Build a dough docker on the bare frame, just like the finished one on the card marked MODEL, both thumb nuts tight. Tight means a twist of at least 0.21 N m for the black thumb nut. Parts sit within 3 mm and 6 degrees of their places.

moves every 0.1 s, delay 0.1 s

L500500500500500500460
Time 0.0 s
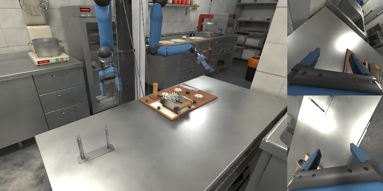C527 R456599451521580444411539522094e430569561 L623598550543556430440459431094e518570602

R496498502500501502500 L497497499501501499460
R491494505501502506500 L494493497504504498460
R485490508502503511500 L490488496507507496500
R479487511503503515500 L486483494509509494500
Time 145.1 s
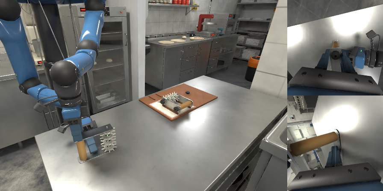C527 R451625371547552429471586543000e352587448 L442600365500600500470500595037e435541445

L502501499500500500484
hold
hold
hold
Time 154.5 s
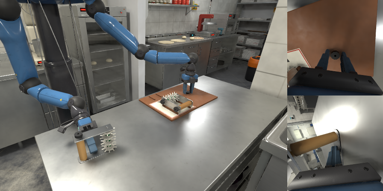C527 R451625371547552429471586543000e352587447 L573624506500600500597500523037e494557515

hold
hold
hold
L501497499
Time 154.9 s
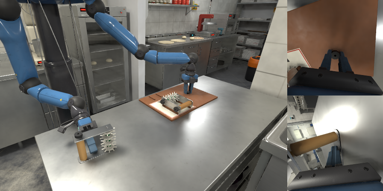C527 R451625371547552429471586543000e352587447 L573624506500600500597500523025e494557515

L501490499500500500496
L499480496500498499500
L493470489500494498500
L487467481499488496500
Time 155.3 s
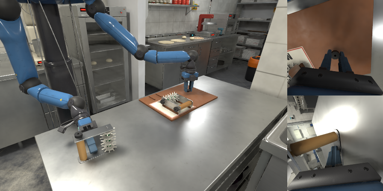C527 R451625371547552429471586543000e352587447 L573618505501600499597499524025e493559515

L481472473497481493500
L476479468495478492500
L474485465494477492500
L474488464493477493500
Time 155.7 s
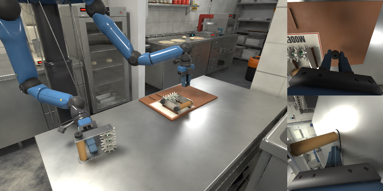C527 R451625371547552429472586543000e352587447 L565605495512599497587491548025e482568512

L473491463491477494500
L472493462490477495500
L471494462489477497500
L471494462488478498500
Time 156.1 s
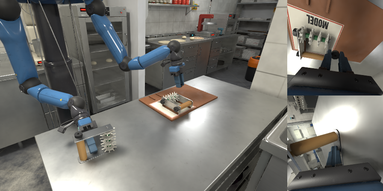C527 R451625371547552429471586543000e352587447 L552600479525596491564490576025e469576509

L471495462487478499500
L471496462487478501500
L470497462487479503500
L469498462487479504500
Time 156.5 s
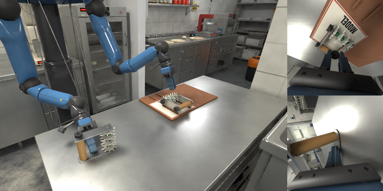C527 R451625371547552429472586543000e352587447 L539597463532593483534506594025e459580506

L469498462487479506500
L469498462487479508500
L469498462488479509500
L469499462490479510500
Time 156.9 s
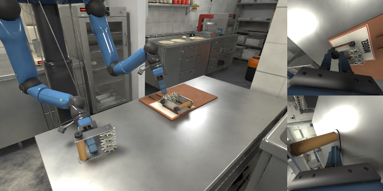C527 R451625371547552429472586543000e352587447 L525596446532591475501526596025e452582504

L468500463491479511500
L468500463492479512500
L468500463494478513500
L468500463496478514500
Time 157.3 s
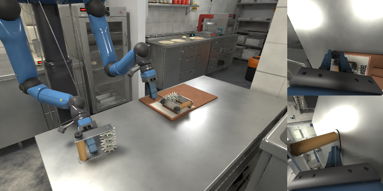C527 R451625371547552429471586543000e352587447 L510595430526592471466537586025e450581498

L468500464497479514500
L468501465499478513500
L468501465501478513500
L468501465502478512500
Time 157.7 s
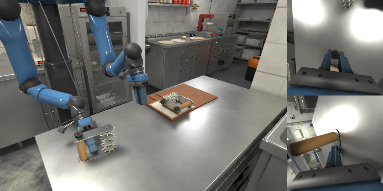C527 R451625371547552429471586543000e352587447 L496595414517595474432530567025e449577488

L468501466504477511500
L468501466505477510500
L469501466506477509500
L469501467507477508500
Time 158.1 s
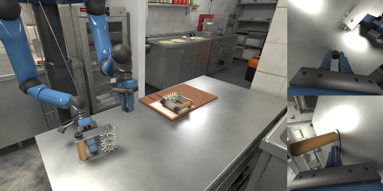C527 R451625371547552429471586543000e352587447 L483595401509598482411516544025e448570475

L470501468508477506500
L474501472507480505500
L482500480505486503500
L490501488503492501500
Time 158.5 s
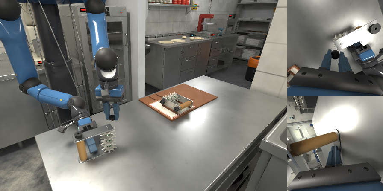C527 R451625371547552429472586543000e352587448 L468595385501600497400502508025e446559460

hold
L501501498
L502501499500500501500
hold
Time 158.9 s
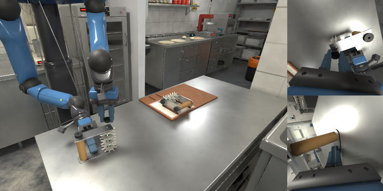C527 R451625371547552429472586543000e352587447 L465595382501600500400501501025e445556457

hold
L501503495
L500504491
L499504491
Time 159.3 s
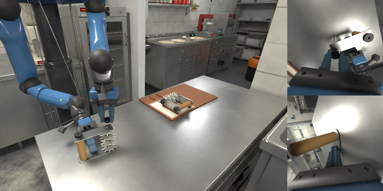C527 R451625371547552429472586543000e352587447 L465595382500600500400500501025e445555457

L500504494
L500505496
L501505497
L501505498
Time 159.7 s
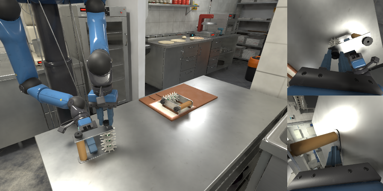C527 R451625371547552429472586543000e352587447 L464597379500600500400500501025e445554455

L501506499
L501506499
L501506499
hold
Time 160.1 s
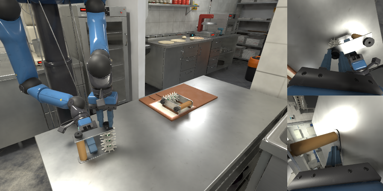C527 R451625371547552429472586543000e352587447 L464598379500600500400500501025e445554455

hold
L502502498500525500500
L502502498500550500500
L502502498500557500500
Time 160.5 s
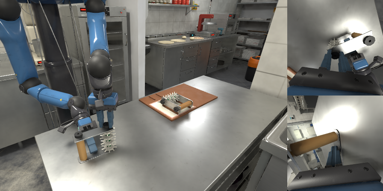C527 R451625371547552429472586543000e352587447 L464599379500600500401500517025e445554455

L502502498500558500500
L502502498500558500500
L502502498500558500500
L502502498500558500500
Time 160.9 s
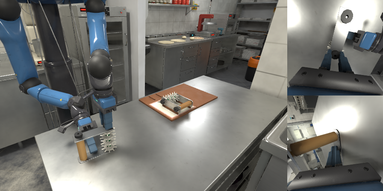C527 R451625371547552429472586543000e352587447 L464599379500600500450500587025e445554455

L502502498500558500500
L502502498500558499500
L502502498500558499500
L502502498500558500500
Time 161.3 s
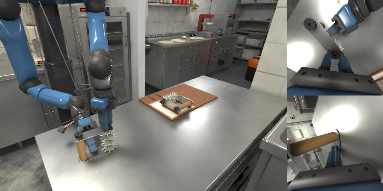C527 R451625371547552429472586543000e352587447 L464599379500600500536500593025e445554455

L502502498500558500500
L501502498500558500500
L501502498500559500500
L501502498500559499500
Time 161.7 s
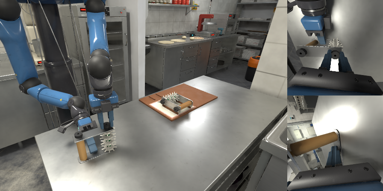C527 R451625371547552429472586543000e352587447 L464599379500600500595500530025e445553455

L501502498500558499500
L501502498500558500500
L501502498500558500500
L501502498500558500500
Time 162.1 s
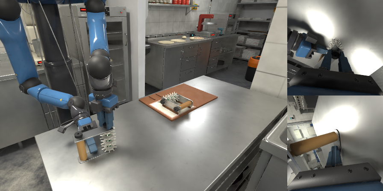C527 R451625371547552429472586543000e352587447 L464599379500600500583500444025e445553455

L501502498500558500500
L501502498500558500500
L501502499500558500500
L502502499500559500500
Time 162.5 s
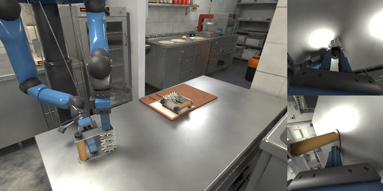C527 R451625371547552429471586543000e352587447 L464599379500600500509500400025e445553455

L502502499500558500500
L502502499500558500500
L502502499500554500500
L501502498500533500500
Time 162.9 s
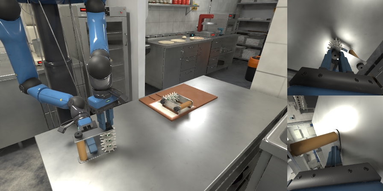C527 R451625371547552429472586543000e352587447 L464599379500600500428500431025e445554455

L501502498500511500500
L501502498500502500500
hold
L501502498500500500514
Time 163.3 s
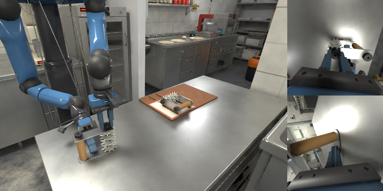C527 R451625371547552429471586543000e352587447 L464599379500600500411500455025e445554455

L501502498500500500512
hold
hold
L502501499500496500500
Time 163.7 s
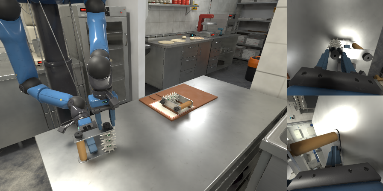C527 R451625371547552429471586543000e352587447 L464599379500600500410500455039e445554455

L502501499500476500500
L502501498500456500500
L502501497500447500500
L502501497500445500500
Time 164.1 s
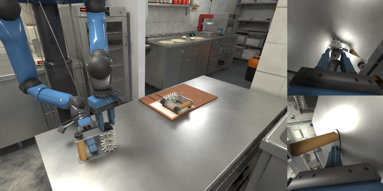C527 R451625371547552429471586543000e352587447 L464599379500600500439500420037e445554455

L502502498500445501500
L502502498500445501500
L501501499500445500500
L501501499501445500500
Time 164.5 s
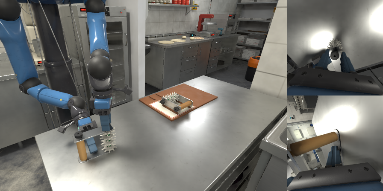C527 R451625371547552429471586543000e352587447 L464599379500600499520499402037e445554455

L501502498501445500500
L502501498500445500500
L502501498500445500500
L502501499500445501500
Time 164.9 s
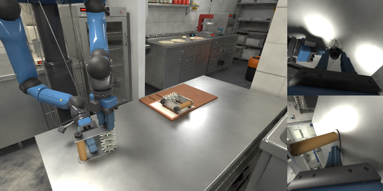C527 R451625371547552429472586543000e352587447 L464599379501600500586499450037e445553455

L501501499500445501500
L501501499500445500500
L501502498500445500500
L501502498500446500500
